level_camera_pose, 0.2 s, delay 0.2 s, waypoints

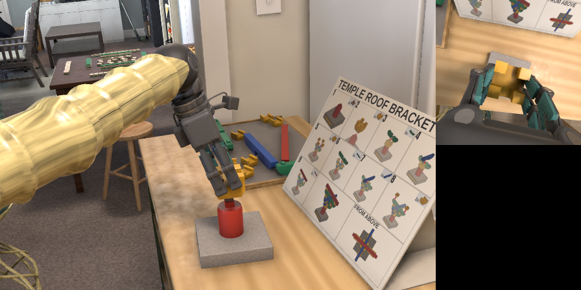R -18 407 842, 32 95 4, 12 0 -99, 57. Camera 560, -3 38 93, 100 7 0
R495602460532595504512500401057

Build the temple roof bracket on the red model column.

R495603460532595504512500401051
